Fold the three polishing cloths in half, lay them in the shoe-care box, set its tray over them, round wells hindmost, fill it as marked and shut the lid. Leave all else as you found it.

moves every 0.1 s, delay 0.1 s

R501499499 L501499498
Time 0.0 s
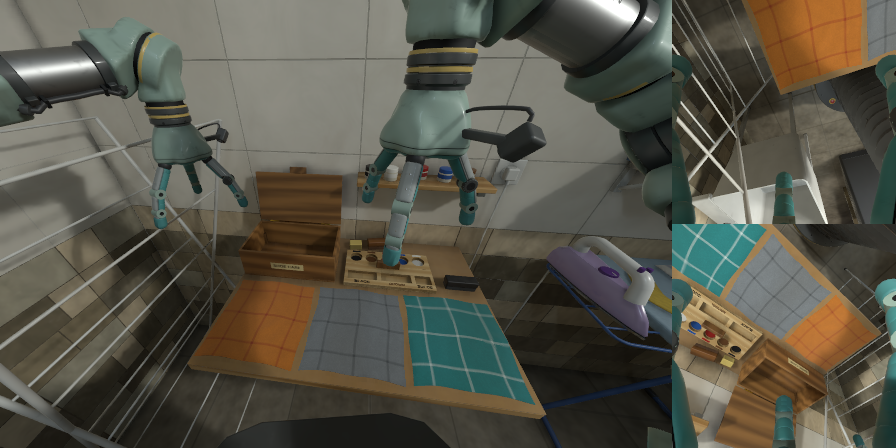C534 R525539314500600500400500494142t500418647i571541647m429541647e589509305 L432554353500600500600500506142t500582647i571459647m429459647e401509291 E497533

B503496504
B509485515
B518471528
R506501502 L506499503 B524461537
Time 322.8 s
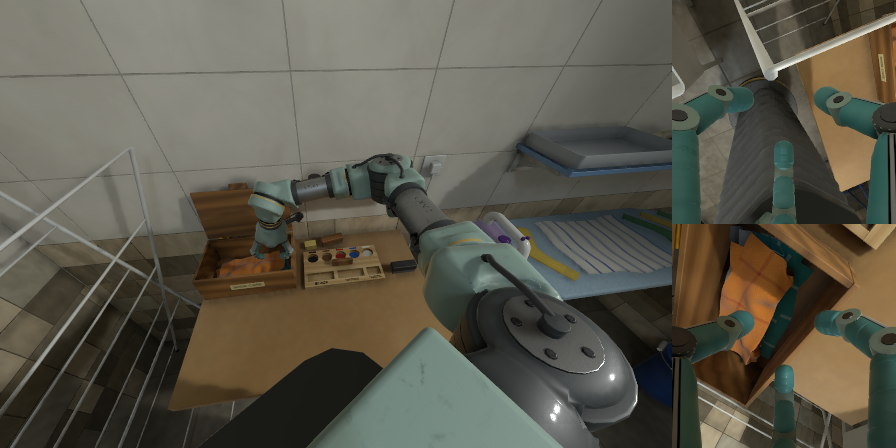C542 R453634369482597518513521403055t500465647i531518647m469518647e533564357 L395551244484597520471476593055t500535647i530482647m469482647e378517171 E462542

R505499504
R506499502 B500501501
R507499501500501500500 B501501503
R509499501 B501501505
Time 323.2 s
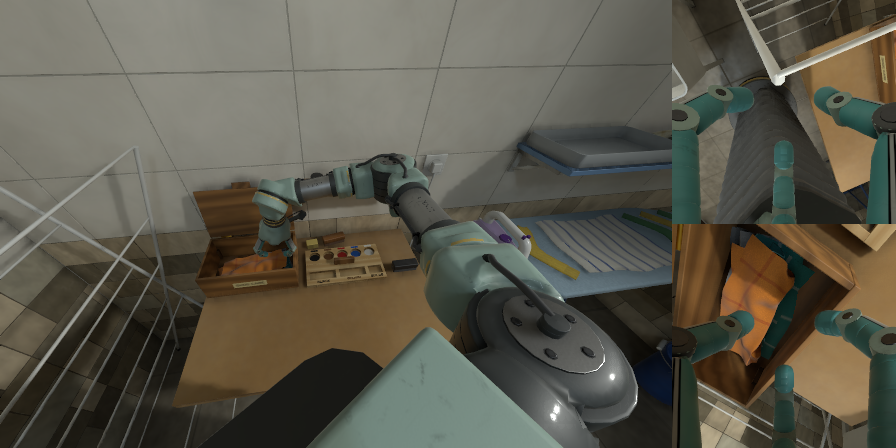C542 R454634370482597518513521403055t500465647i531518647m469518647e534564357 L395551244484597520471476593055t500535647i530482647m469482647e378516171 E462542

R510499501500502500500 B501501507
R514498502500502500500 B502502509
R518498503500503500500 B503503511
R522498504500503500500 B503503513
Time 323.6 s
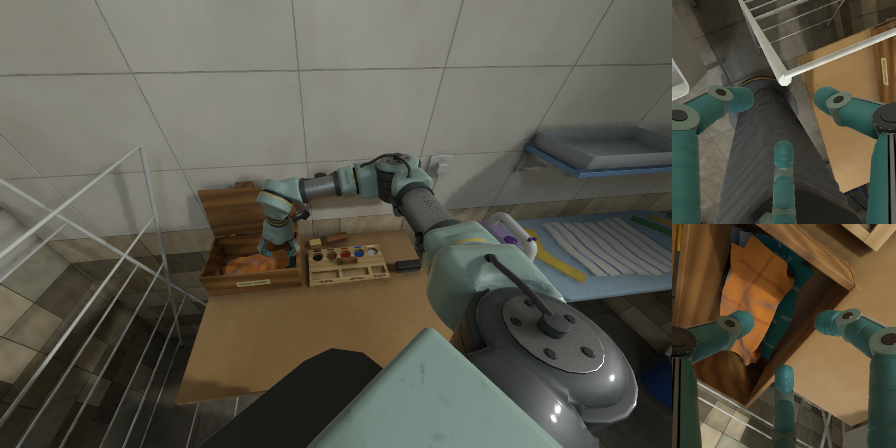C542 R457634371482597519511521403055t500465647i531518647m469518647e537563357 L395551244484597520471476593055t500535647i530482647m469482647e378517171 E462542

R524499504500503500500 B503504515
R528499505500504500500 B503504517
R530499504500504500500 B503504518
R532499504500505500500 B504505519
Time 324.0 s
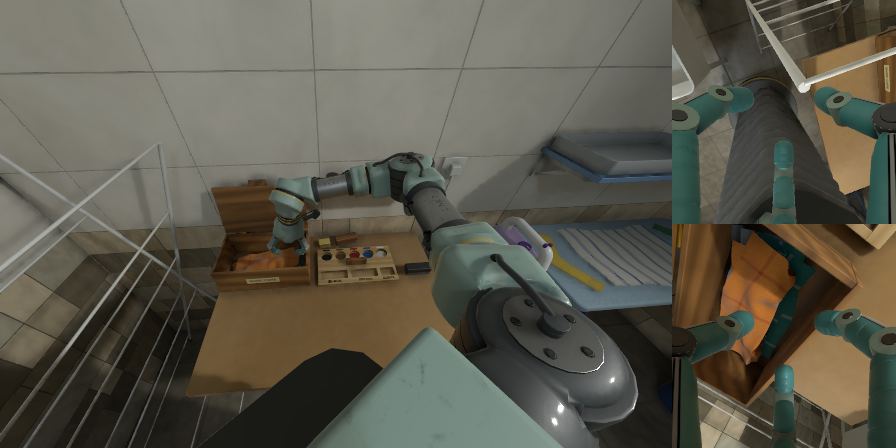C542 R466634373483597519506521402055t500465647i531518647m469518647e545563357 L395551244484597520471476593055t500535647i530482647m469482647e378517170 E462542

R535499504500505500500 B505505520
R536499505500505500500 B505505522
R537499505500505500500 B504506523
R539499503500506500500 B504506523
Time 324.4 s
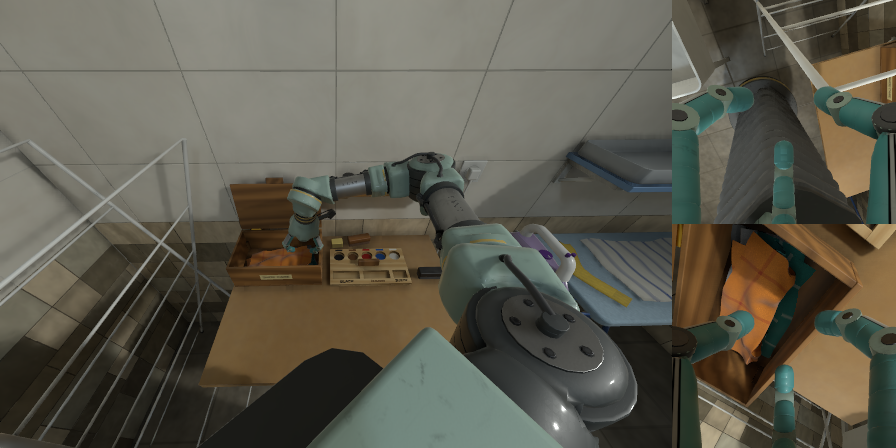C542 R478635375484597520501521402055t500465647i531518647m469518647e556563356 L395551244484597520471476593055t500535647i530482647m469482647e378517170 E462542

R540498502500506500500 B505506524
R541498501500506500500 B505506525
R541499502500506500500 B505506525
R541499501500506500500 B505506524
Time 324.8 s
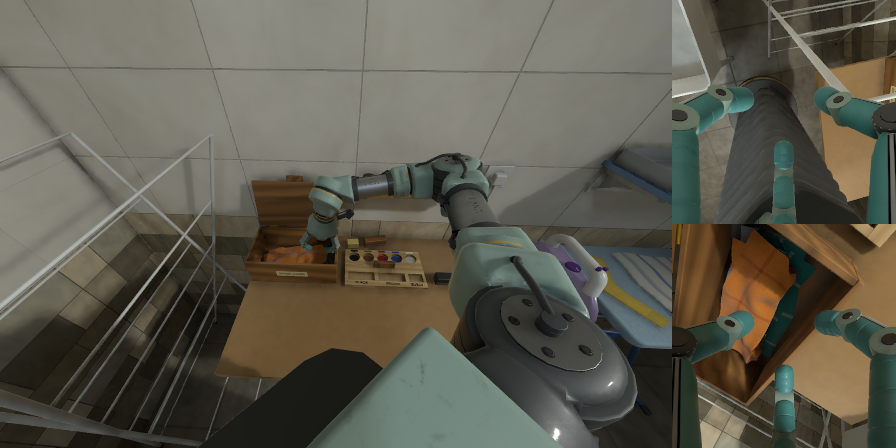C542 R491634376486597522494521402055t500465647i531518647m469518647e568562353 L395551244484597520471476593055t500535647i530482647m469482647e378517170 E462542

R541499500500506500500 B505506524
R541499499500506500500 B505506524
R540499498500506500500 B505506523
R539499497500506500500 B505505522
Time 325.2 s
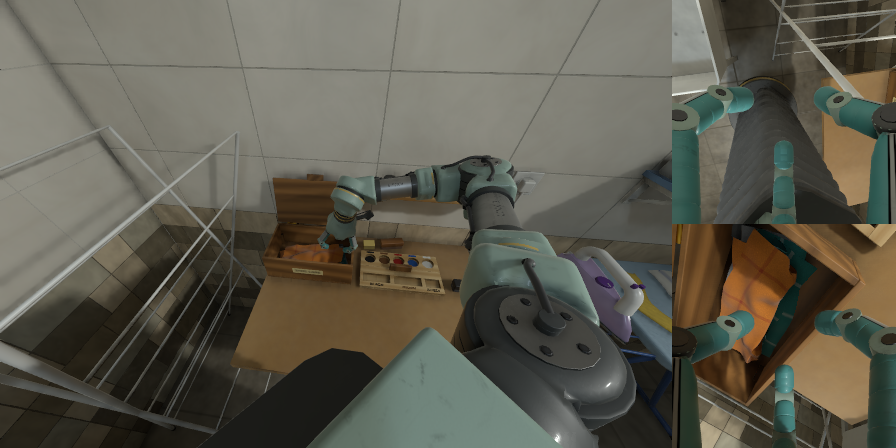C542 R505635376487597523486521403055t500465647i531518647m469518647e580562348 L395551244484597520471476593055t500535647i530482647m469482647e378517170 E462542

R537498497500505499500 B504505522
R536498497500505499500 B504505521
R534499496500505500500 B504505520
R531499496500505500500 B504504518
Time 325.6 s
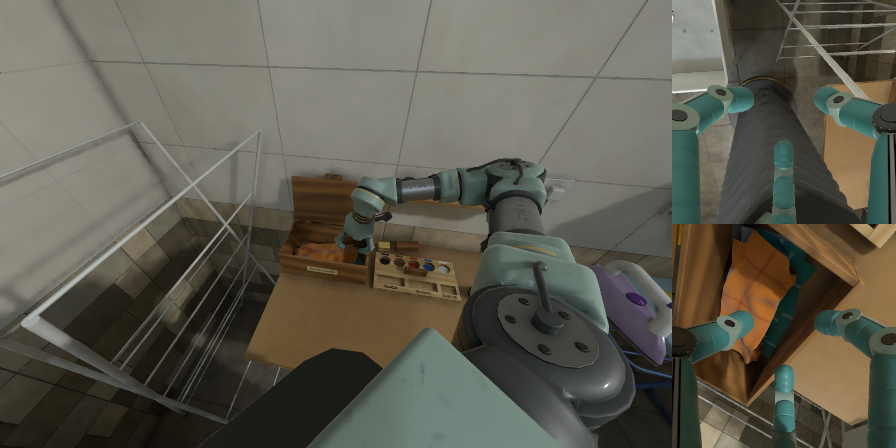C542 R518634376489597524480521404055t500465647i531518647m469518647e590560343 L395551244484597520471476593055t500535647i530482647m469482647e378517170 E462542

R528499496500504500500 B503504516
R525499496500503500500 B503504515
R523499496500503500500 B503504513
R520498496500503500500 B503503511
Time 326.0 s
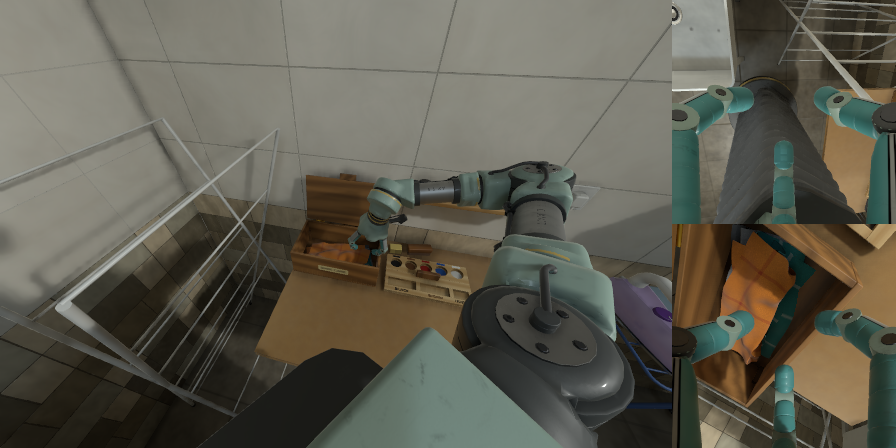C542 R528635375490597524476521405055t500465647i531518647m469518647e598559338 L395551244484597520471476593055t500535647i530482647m469482647e377517171 E462542

R516498497 B502502509
R513499497500502500500 B501501508
R510499498 B501501505
R507499498 B501501503
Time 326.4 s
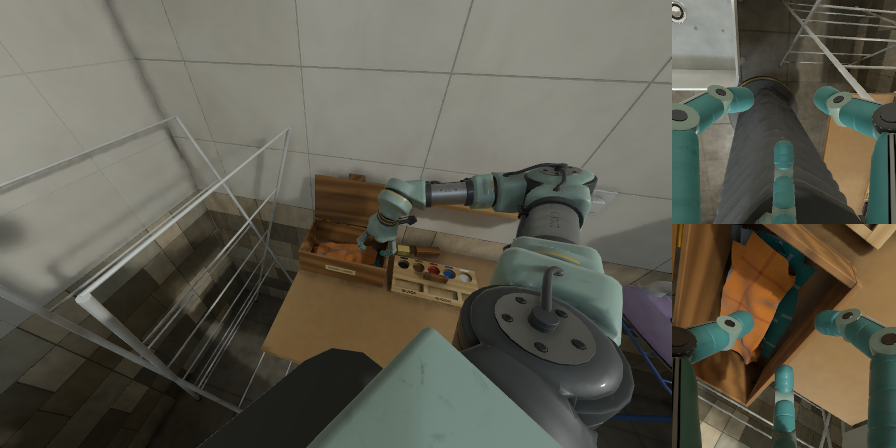C542 R533634374491597524473521406055t500465647i531518647m469518647e602559335 L395551244484597520471476593055t500535647i530482647m469482647e378517171 E462542

hold
hold
hold
hold
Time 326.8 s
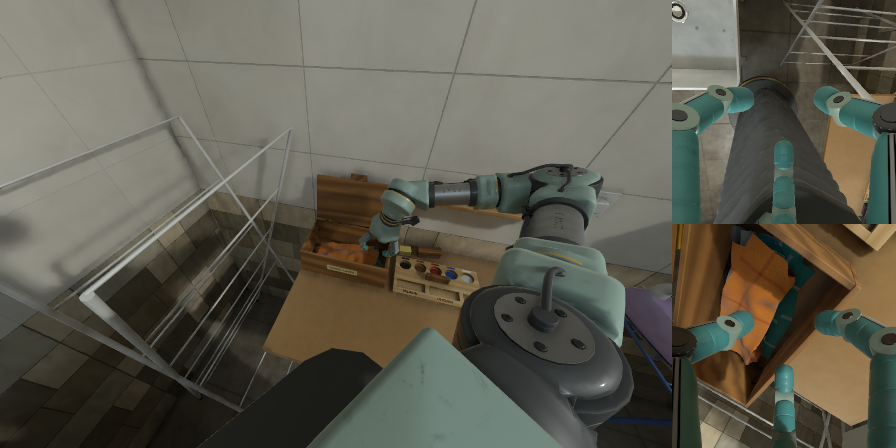C542 R534635374491597524473521406055t500465647i531518647m469518647e603559334 L395551244484597520471476593055t500535647i530482647m469482647e377517171 E462542

R507499498499500500500
R515499497i499499500m501499500
R527499495497500499500
R536500493496500498500t500502500
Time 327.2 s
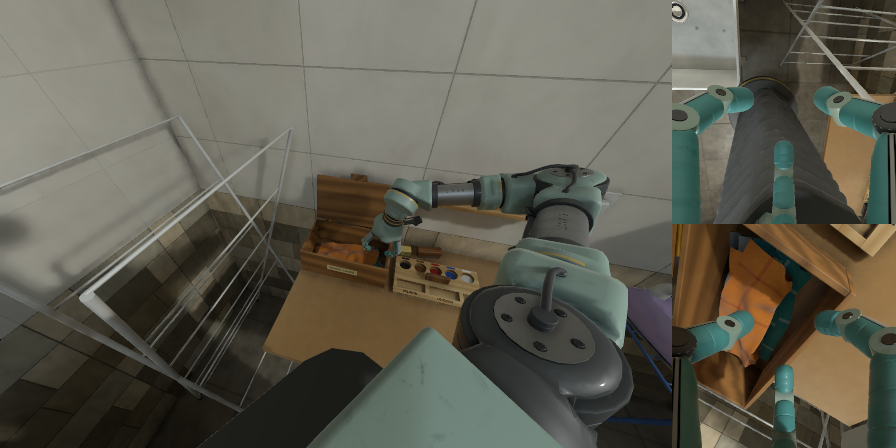C542 R539635373491597523473520406054t500465647i530518647m470518647e605558331 L395551244484597520471476593055t500535647i530482647m469482647e377517171 E462542

R544501493495501498500t500501500
R548503492494501498500t500502500m501499500
R550504492494501498500i499499500
R550506492494501497500m501499500
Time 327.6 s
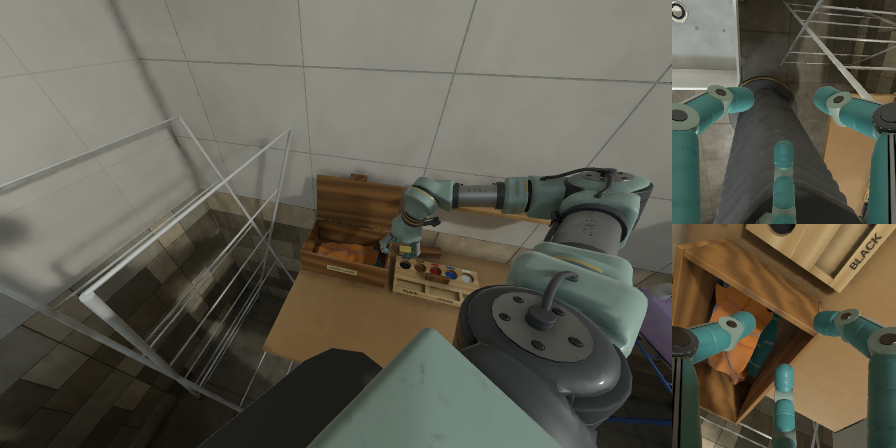C542 R554636371494598516472514405051t500467647i530517647m471517647e613555323 L395551244484597520471476593055t500535647i530482647m469482647e377517171 E462542

R548507492494500497500
R547509493494500498500
R545513493494500498500
R544519493495500498500i499500500m501500500
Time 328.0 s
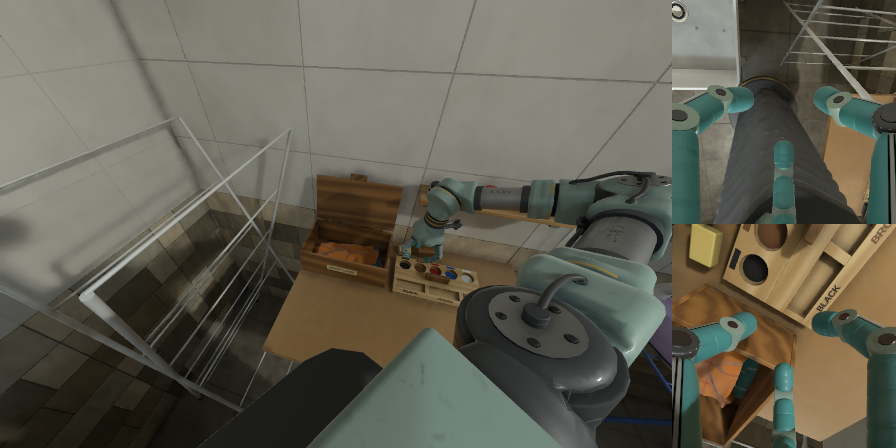C542 R571640369496600509473508404050t500467647i529516646m471516647e618553316 L395551244484597520471476593055t500535647i530482647m469482647e377517172 E462542

R541525493495500498500
R540531493495500498500
R536533494496500498500
R531532495497500498500t500501500
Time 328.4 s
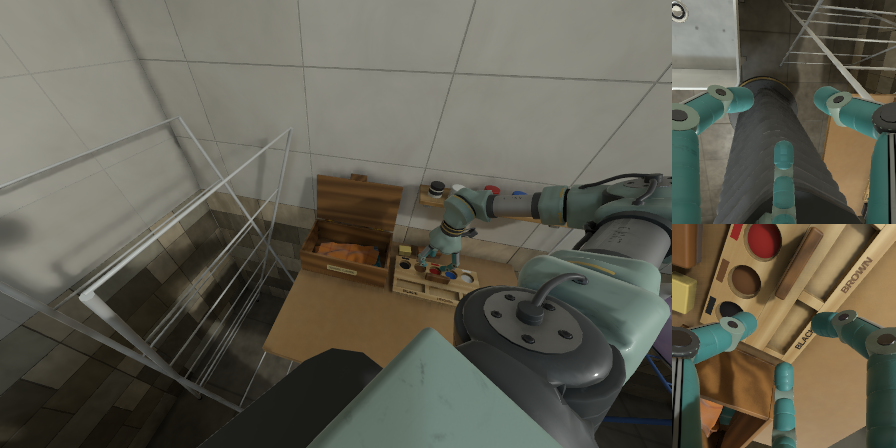C542 R585650367498600503473502404049t500467647i528517646m472516647e618553316 L395551244484597520471476593055t500535647i530482647m469482647e377517172 E462542

R523526496498500499500
R517519497498500499500
R509510497
R504504498
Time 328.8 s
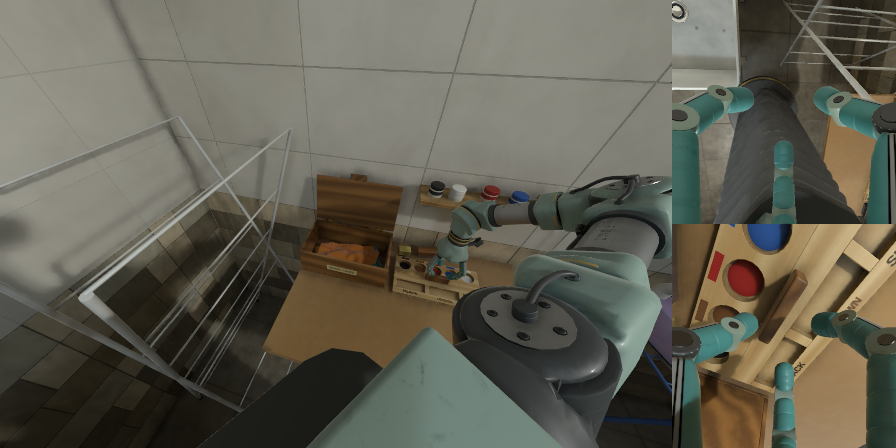C542 R592658366500600500473500404049t500468647i528516646m472516647e617554317 L395551244484597520471476593055t500535647i530482647m469482647e377517171 E462542

hold
hold
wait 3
R498498498
R497498498
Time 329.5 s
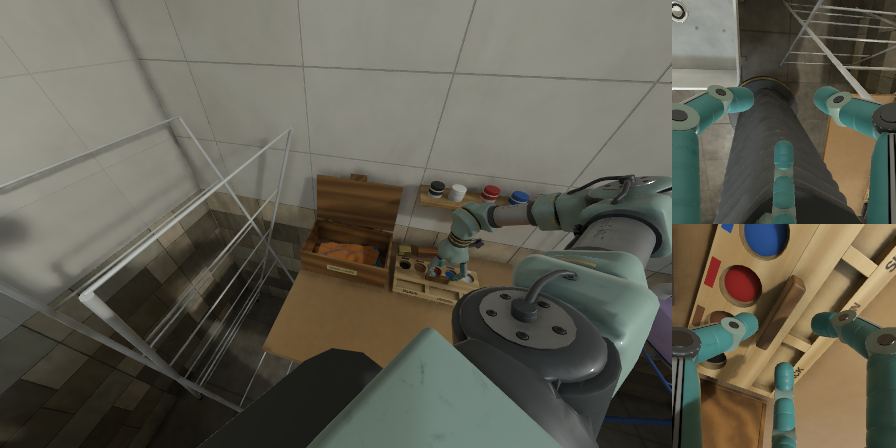C542 R592659366500600500473500404049t500468647i528516646m472516647e617554318 L395551244484597520471476593055t500535647i530482647m469482647e377517171 E462542

hold
hold
hold
R501501499i499499500
R502503500t500501500i500499500
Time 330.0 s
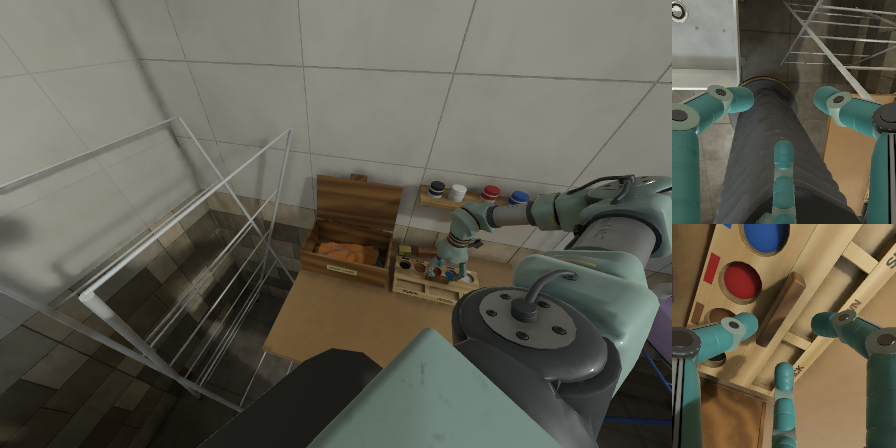C542 R591658365500600500473500404048t500468647i528516646m472516647e617554318 L395551244484597520471476593055t500535647i530482647m469482647e377517172 E462542

R502507500t500505499i496497499m505497499
R502510500t500503500i497499500m503498500
R501513500t500506498i493496498m507496498
R501515500t500501500i498499500m501499500
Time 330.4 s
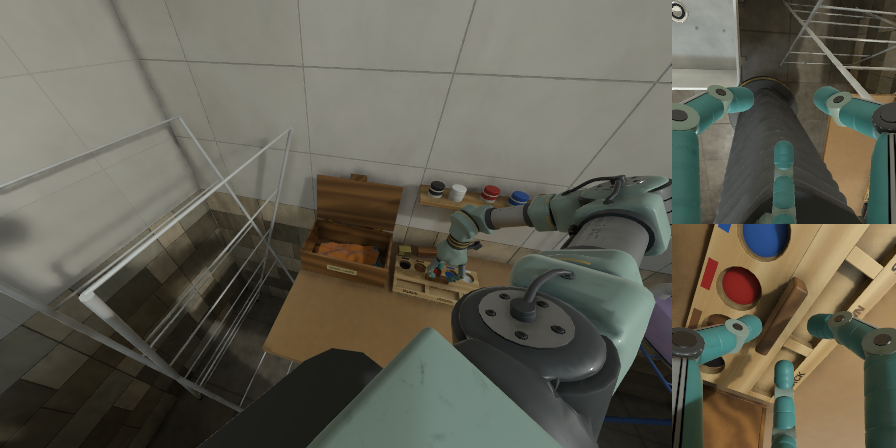C542 R592662366500600500473500404040t500472646i524514646m476514646e615555320 L395551244484597520471476593055t500535647i530482647m469482647e377517172 E462542

R501514499t500503499i498499499m503498499
R500513499t500505499i494497498m507496498
R500510498t500500501i500500501m501500500
R500507499t500503499i496497499m504498499
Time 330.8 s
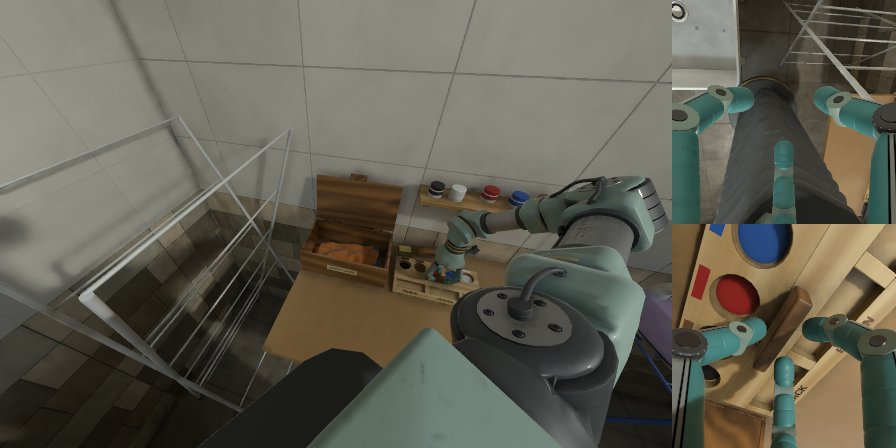C542 R592667366500600500473500404030t500476645i520512645m481511645e613557322 L395551244484597520471476593055t500535647i530482647m469482647e377517171 E462542

R500503499t500497501i503502502m496502502
Rt500497501
hold
Rt500503501i498498501m503498501
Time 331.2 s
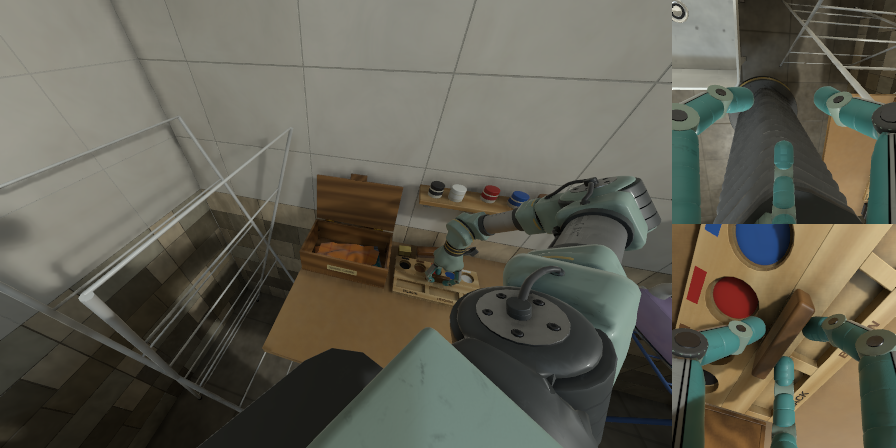C542 R592669366500600500473500404036t500473647i522513646m478513647e613558323 L395551244484597520471476593055t500535647i530482647m469482647e377517171 E462542

Rt500505500i496498500m504498500
Rt500506500i496497500m505497500
Rt500506500i495497500m505497500
Rt500505500i496497500m505497500
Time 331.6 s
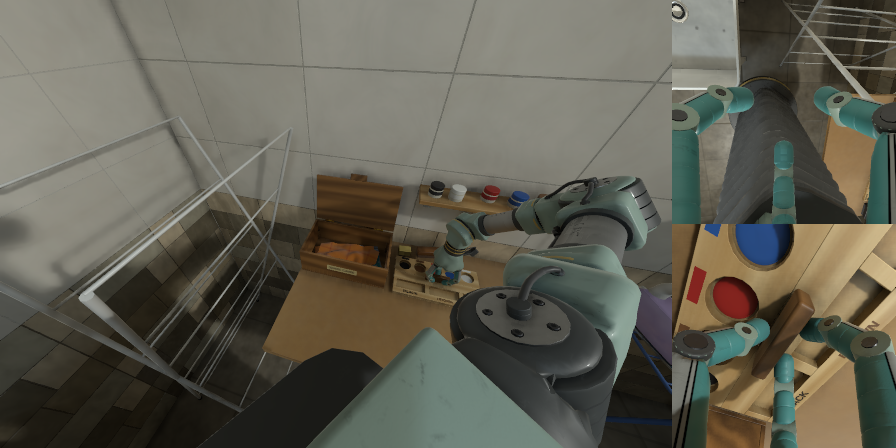C542 R592669366500600500473500404025t500480647i518511647m482510647e613558323 L395551244484597520471476593055t500535647i530482647m469482647e377517171 E462542

Rt500506500i495497500m503499500
Rt500501500i495497500m500500499
R500499499i494497499
Ri494496499
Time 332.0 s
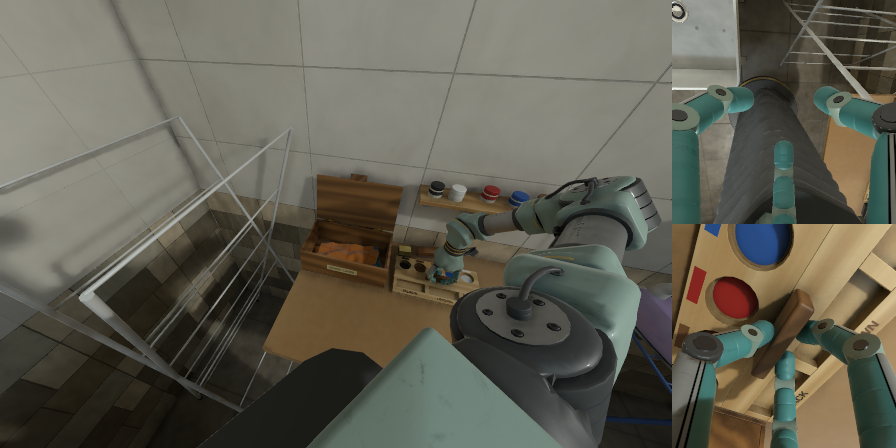C542 R592669366500600500473500404020t500482647i514509648m484510647e613558323 L395551244484597520471476593055t500535647i530482647m469482647e377517171 E462542

Ri494495499
Ri495495499
Ri494495499
Ri494494498
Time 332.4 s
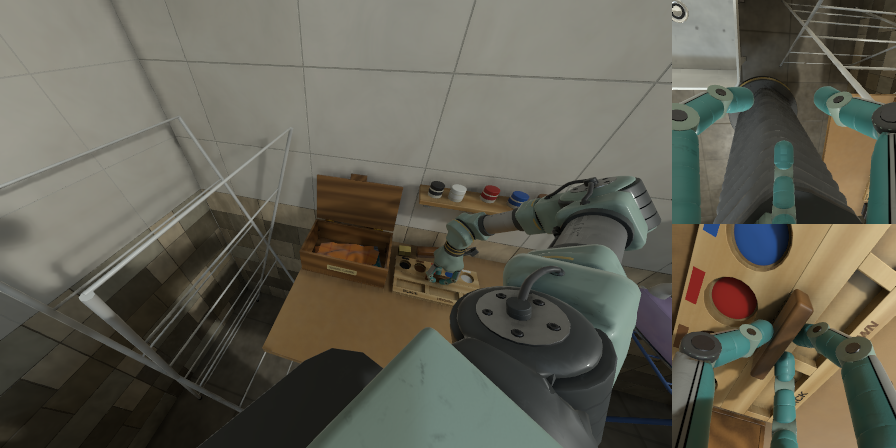C542 R592669366500600500473500404018t500481647i511508648m484510646e613558323 L395551244484597520471476593055t500535647i530482647m469482647e377517172 E462542

Ri493494498
Rt500507497i491492494m506496497
Rt500517492i480486485m518489490
Rt500526485i471480474m527484481
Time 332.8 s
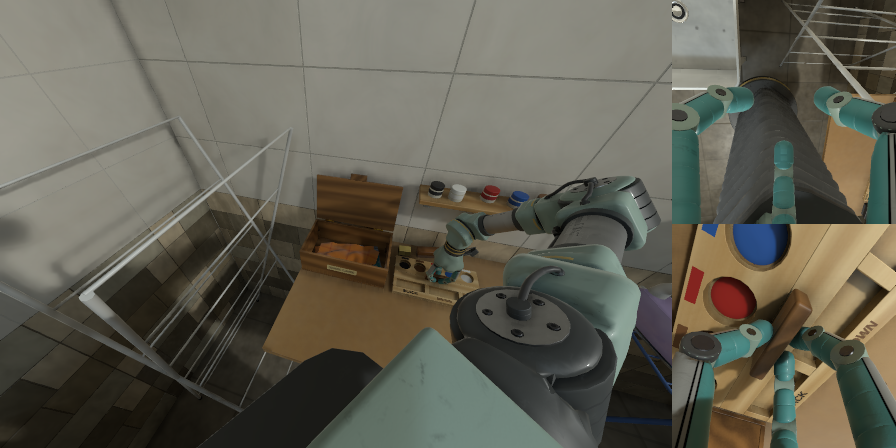C542 R592669366500600500473500404013t500482647i506507647m486508645e613558323 L395551244484597520471476593055t500535647i530482647m469482647e377517172 E462542

Rt500528483i474479474m524484481
Rt500528483i476479476m521485483
Rm523485482
Ri477479477
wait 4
R500494498
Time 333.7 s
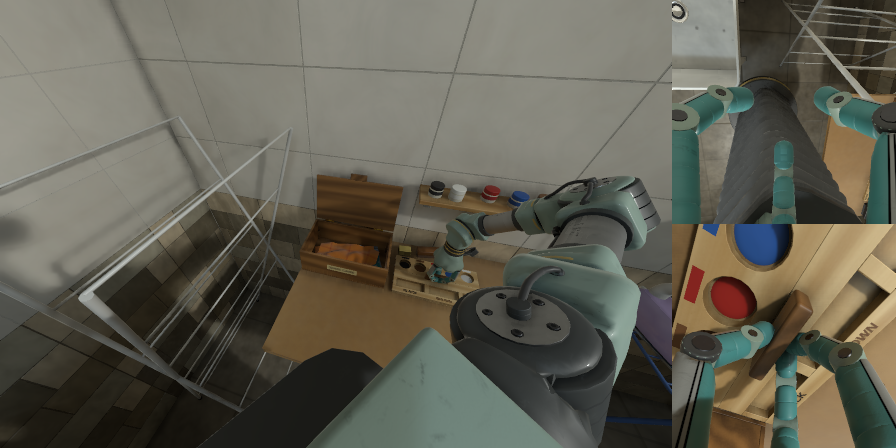C542 R592669366500600500473500404007t500483646i502507645m492507643e613558323 L395551244484597520471476593055t500535647i530482647m469482647e377517171 E462542

R500490498
R500484499i478478477m522485482
R499479499
R499474499e509495488
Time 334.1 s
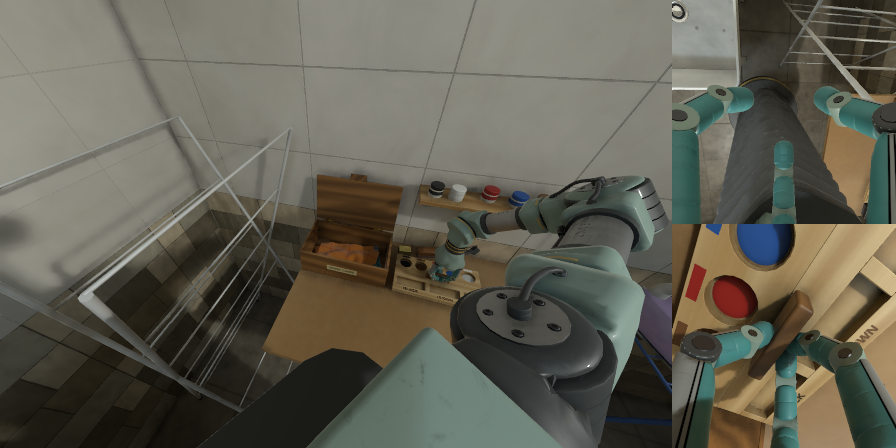C542 R592665366500600500473500404007t500483647i502507645m492507643e614556321 L395551244484597520471476593055t500535647i530482647m469482647e377517171 E462542

R499471499e510495486 Le499501501
R499469499500501500500i479477478e510496486
R500468499
R500469499
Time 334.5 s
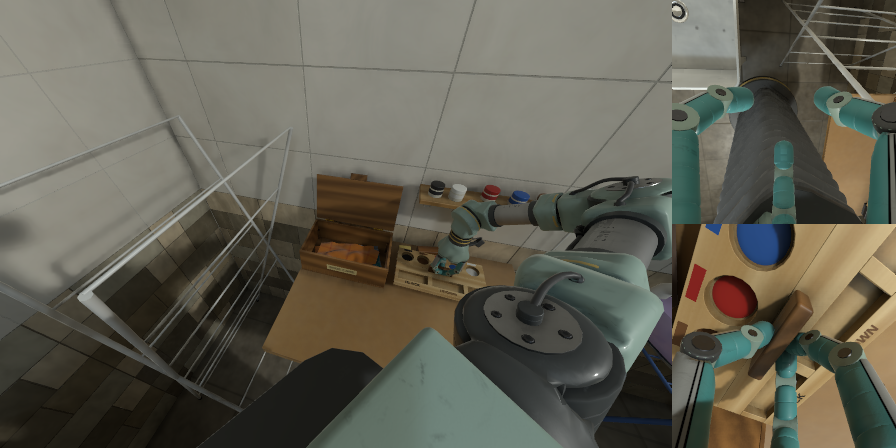C542 R592655366500600500472500404007t500483647i502506645m492507643e618554316 L395551244484597520471476593055t500535647i530482647m469482647e377517172 E462542

R500470500
R500469500
R500469500
R500471500
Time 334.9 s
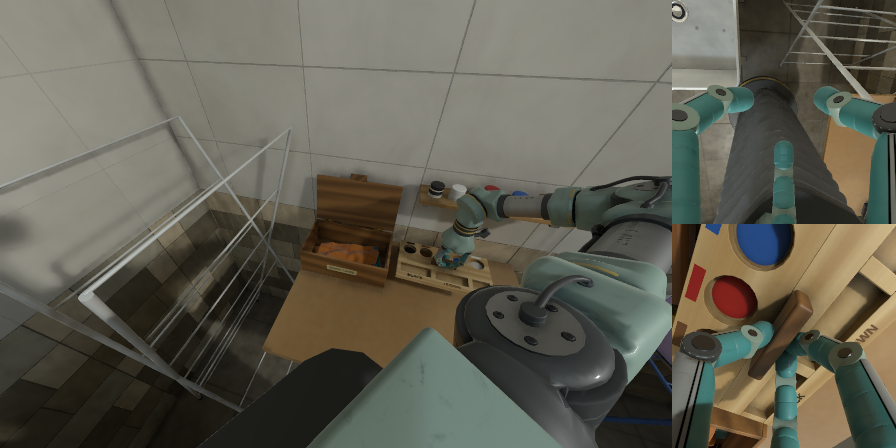C542 R592645366500600500472500404007t500483647i502506645m492507643e620552312 L395551244484597520471476593055t500535647i530482647m469482647e377517172 E462542

R500475500t499528483i480476479
R500480500
R500484499
hold
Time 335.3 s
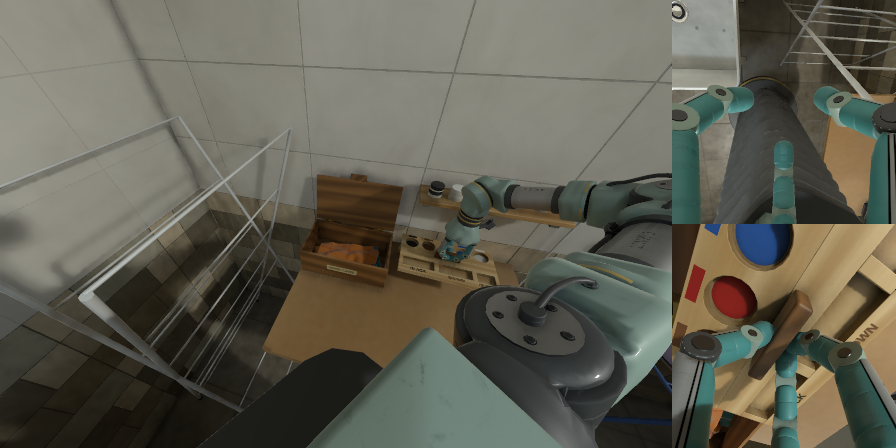C542 R592638367500600500472500404007t500483647i503506645m492507643e621550310 L395551244484597520471476593055t500535647i530482647m469482647e377517172 E462542

Rt499529482
hold
hold
R495497500t499529482i481475479
R490497501
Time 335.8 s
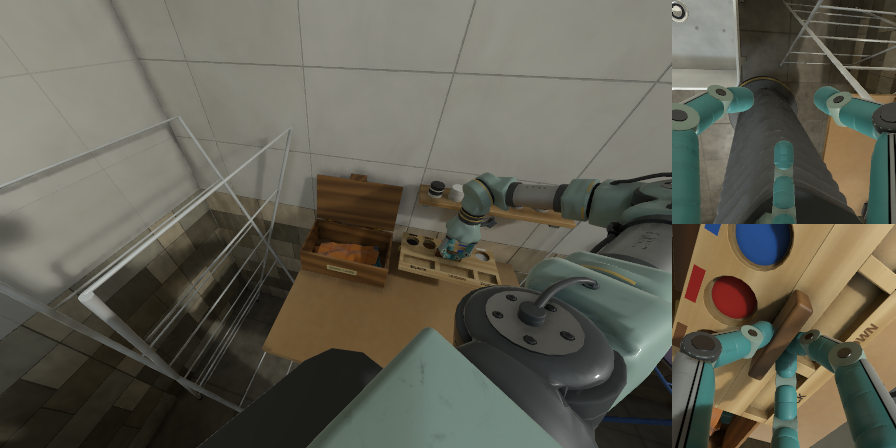C542 R592637367500600500472500404007t500483647i503506645m492507643e622550309 L395551244484597520471476593055t500535647i530482647m469482647e377517172 E462542

R481497503
R475497505500499499500
R469496507
R465496508
